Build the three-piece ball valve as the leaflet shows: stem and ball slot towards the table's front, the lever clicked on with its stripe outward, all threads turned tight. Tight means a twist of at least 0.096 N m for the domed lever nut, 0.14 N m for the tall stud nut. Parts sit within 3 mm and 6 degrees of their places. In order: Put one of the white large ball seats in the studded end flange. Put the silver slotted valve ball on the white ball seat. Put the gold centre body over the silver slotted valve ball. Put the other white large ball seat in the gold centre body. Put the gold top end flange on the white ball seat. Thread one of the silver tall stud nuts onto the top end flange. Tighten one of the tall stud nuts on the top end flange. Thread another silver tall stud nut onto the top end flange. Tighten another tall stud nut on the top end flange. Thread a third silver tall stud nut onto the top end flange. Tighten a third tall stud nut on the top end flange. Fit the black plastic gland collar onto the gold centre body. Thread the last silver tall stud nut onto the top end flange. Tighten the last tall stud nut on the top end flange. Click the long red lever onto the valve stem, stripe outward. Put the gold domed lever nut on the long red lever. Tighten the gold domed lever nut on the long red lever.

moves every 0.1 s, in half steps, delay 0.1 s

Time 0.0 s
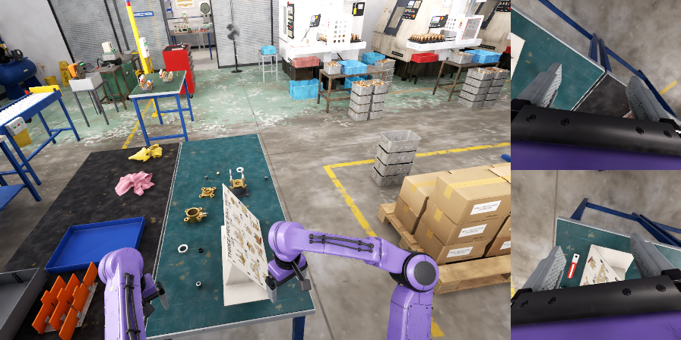C534 R514681364500600500417500445094e593652356 L416682347500600500416500445094e450643272

hold
E491500
E469500
E437500
E403500
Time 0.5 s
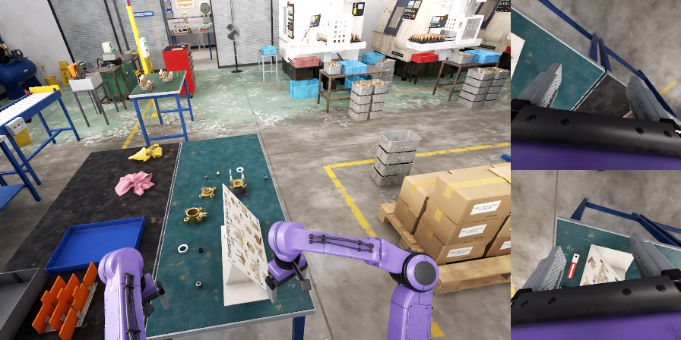C534 R514681364500600500417500445094e593652356 L416682347500600500416500445094e450643272

E374500
E355500
E348500
E354500
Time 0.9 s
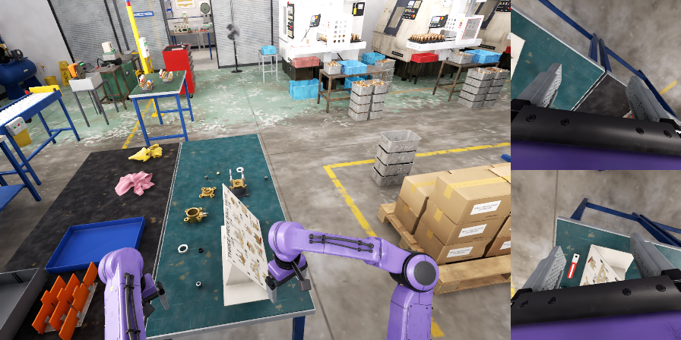C534 R514681364500600500417500445094e593652356 L416682347500600500416500445094e450643272

E372500
E402500
E438500
hold
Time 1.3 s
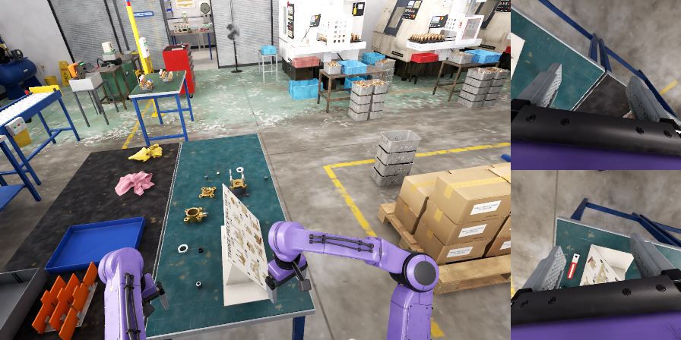C534 R514681364500600500417500445094e593652356 L416682347500600500416500445094e450643272

hold
hold
hold
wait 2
E501500
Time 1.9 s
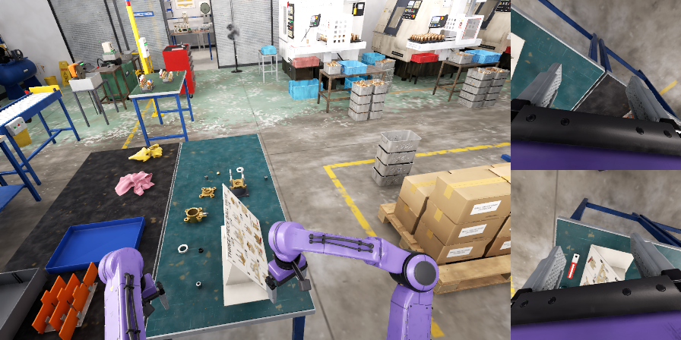C534 R514681364500600500417500445094e593652356 L416682347500600500416500445094e450643272

E514503
E539509
E573516
E606524
E632530
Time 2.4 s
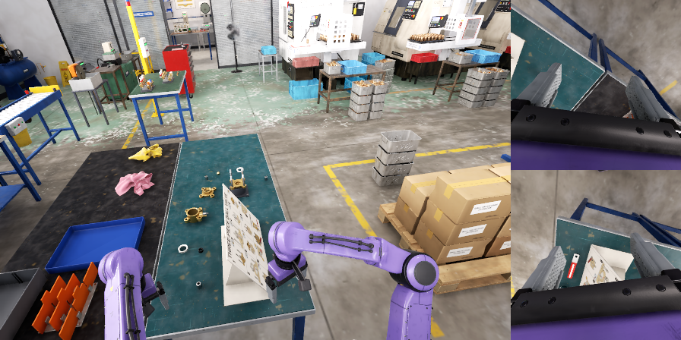C534 R514681364500600500417500445094e593652356 L416682347500600500416500445094e450643272

E649534
E654535
E646533
E627528
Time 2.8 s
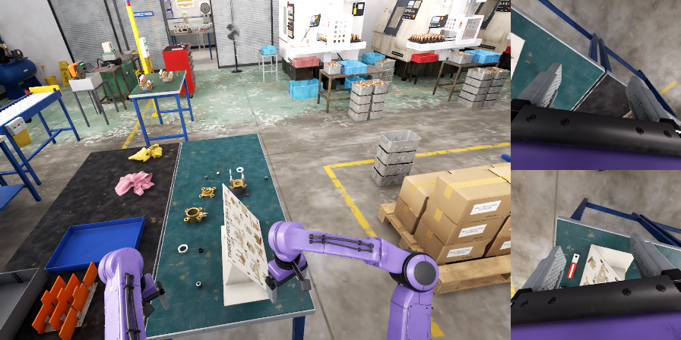C534 R514681364500600500417500445094e593652356 L416682347500600500416500445094e450643272

E597522
E561514
hold
hold
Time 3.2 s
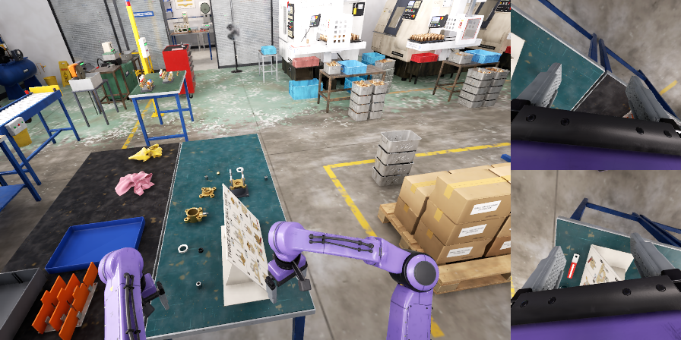C534 R514681364500600500417500445094e593652356 L416682347500600500416500445094e450643272

hold
hold
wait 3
R500494500e500494500 L500494500e500494500
R500482500e500482500 L500482500e500482500
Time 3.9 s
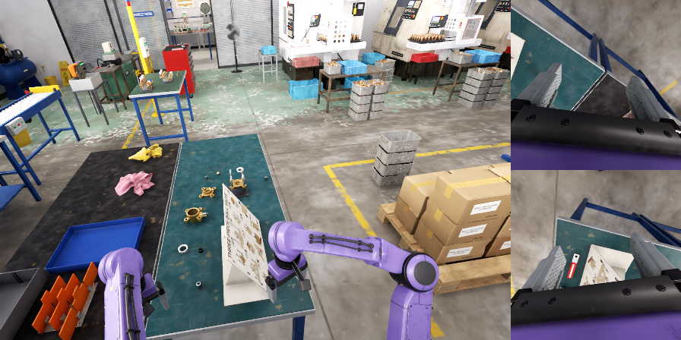C534 R514681364500600500417500445094e593652356 L416682347500600500416500445094e450643272

R500466500e500466500 L500466500e500466500
R500450500e498452499 L500450500e500454500
R501436498e498442496 L501436498e501448503
R501434498e499440494 L500432500e501446503
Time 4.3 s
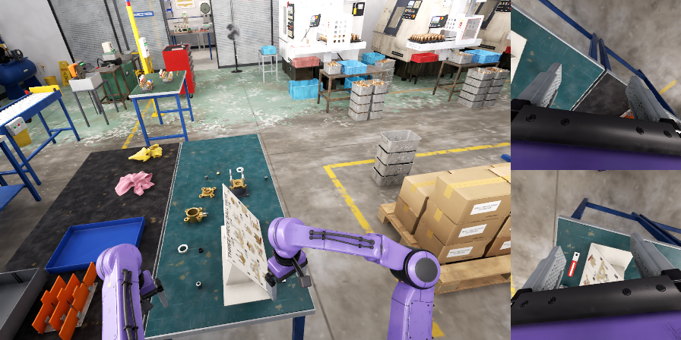C534 R514676364500600500417500445094e593646356 L416676347500600500416500445094e450637272

R500436500e498440496 L500436500e499446502
R500442500e498442499 L500442500e499444502
R500444500e500444500 L500446500e500444500
R500444500e500444500 L500446500e500444500
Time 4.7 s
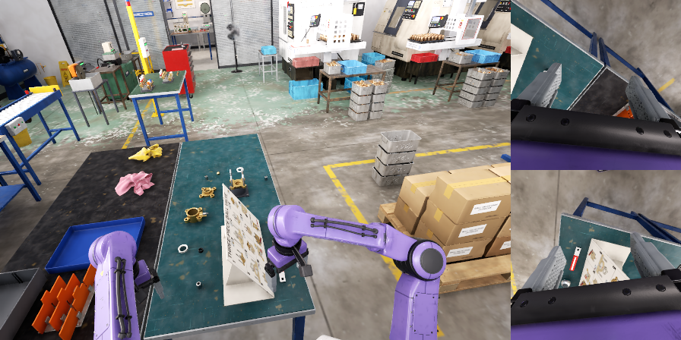C534 R514665364500600500417500445094e593636356 L416666347500600500416500445094e449628273

R500446500e500446500 L500446500e500444500
R500444500e500444500 L500444500e500444500
R500444500e500444500 L500442500e500444500
R500442500e500444500 L500442500e500444500
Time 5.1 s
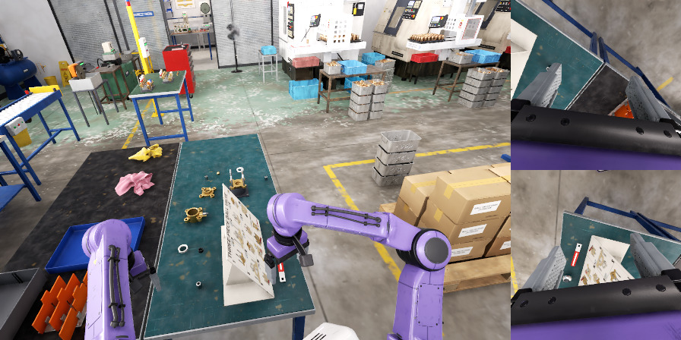C534 R514656364500600500417500445094e593627356 L416657348500600500416500445094e449619273

R500444500e500444500 L500444500e500444500
R501448498e502446501 L500448500e501442498
R501458498e503450507 L500458500e501440496
R500472500 L500472500e501456496
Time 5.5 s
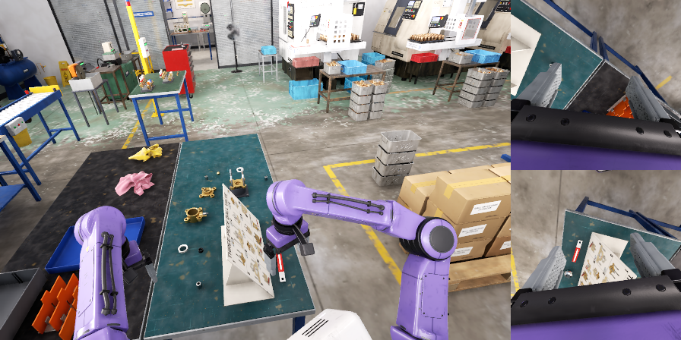C534 R514648364500600500417500445094e593618356 L416648348500600500416500445094e450610273

Le499476497
hold
hold
hold
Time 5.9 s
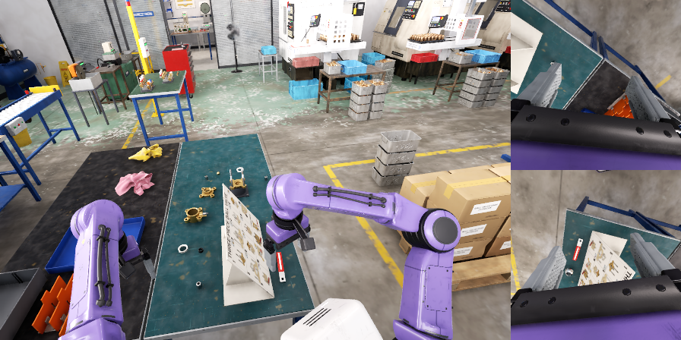C534 R514645364500600500417500445094e593616357 L416646348500600500416500445094e449607272

hold
hold
B500500497
B500500491
B500500484
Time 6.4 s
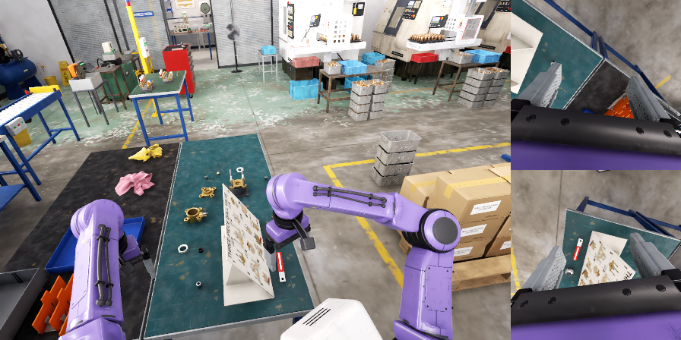C534 R515645364500600500416500445094e594616356 L417646349500600500416500446094e450607273

B500500478
B500500472
R503500499 B500500466
B500500460
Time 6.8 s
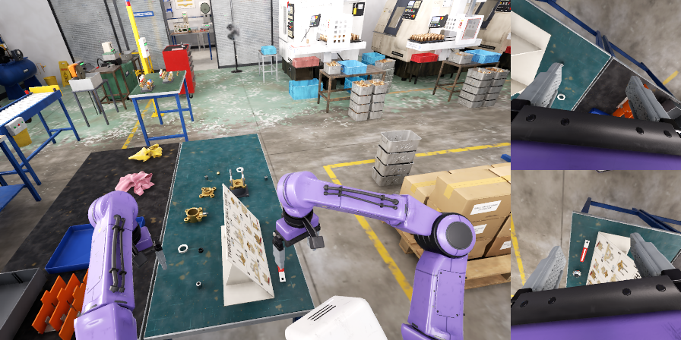C534 R523645365500600500412500452094e601616351 L424646357500600500412500452094e451607279

L502500501 B500500454
B500500449
B500500444
B500500439
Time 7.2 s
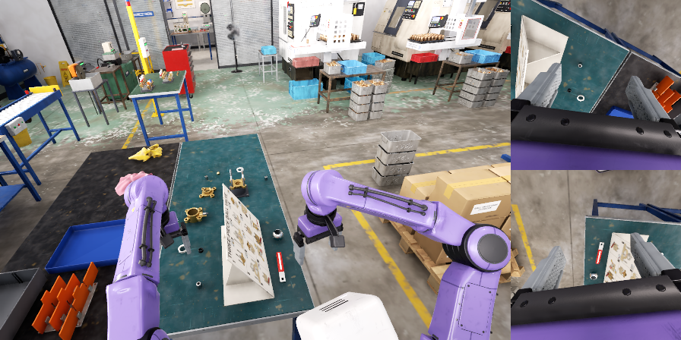C534 R538645365500600500406500465094e614616341 L439646372500600500406500465094e455607291

R503498499 B500500434
L502498501 B500500431
B500500427
B500500423
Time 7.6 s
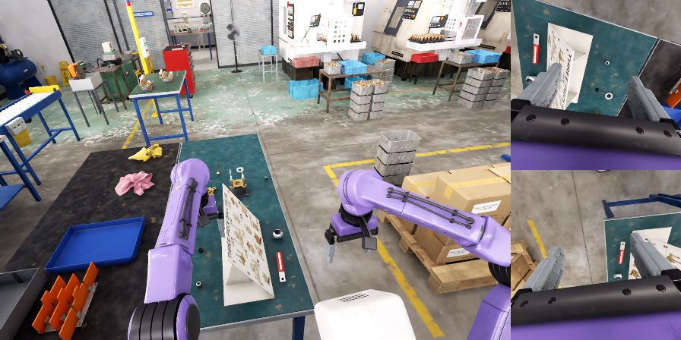C534 R558645363500600500401500484094e628616324 L463646389500600500401500484094e462607306

R502500500 B500500419
B500500417
B500500415
B500500412
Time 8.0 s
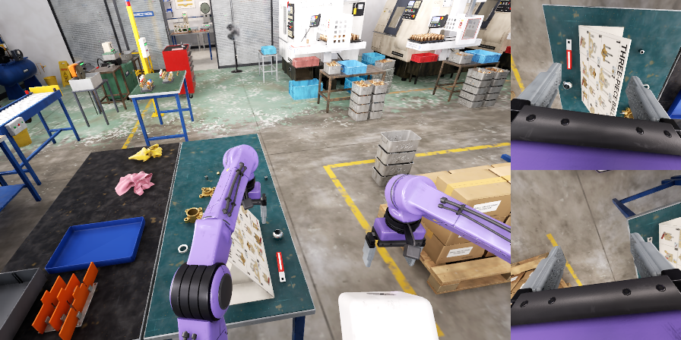C534 R582645354500600500400500507094e641616300 L495646402500600500400500508094e475607322

B500500410
B500500409
L502500498 B500500409
B500500409
